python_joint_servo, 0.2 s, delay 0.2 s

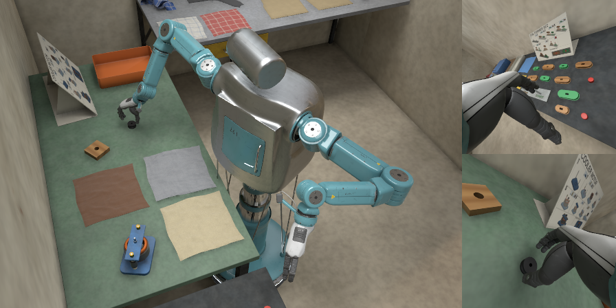R joints 72 109 -125 107 16 -40 123, 175 -647 55, 0 1 -100, 34 -94 0, 63, tips 15 8 125, 21 86 126, 4 86 125. L joints 64 91 -48 129 64 -83 66, 400 430 332, 0 0 -100, -88 -47 0, 96, tips 15 12 123, 21 -106 124, 4 -106 125. Torso joints 390. Base. Camera 1042 723 1512, -52 -44 -73, -67 74 3
right.servo_j([1.260, 1.896, -2.185, 1.864, 0.272, -0.701, 2.151])
right.gripper.move(0.063)
right.move_thumb(0.015, 0.008, 0.125)
right.move_index(0.021, 0.086, 0.126)
right.move_middle(0.004, 0.086, 0.125)
left.servo_j([1.121, 1.593, -0.840, 2.246, 1.124, -1.455, 1.144])
left.gripper.move(0.096)
left.move_thumb(0.015, 0.012, 0.123)
left.move_index(0.021, -0.106, 0.124)
left.move_middle(0.004, -0.106, 0.125)
torso.move(0.390)
base.move(0.000, 0.000, 0.000)

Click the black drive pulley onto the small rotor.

right.servo_j([1.264, 1.898, -2.210, 1.841, 0.253, -0.679, 2.176])
right.gripper.move(0.064)
right.move_thumb(0.016, 0.008, 0.124)
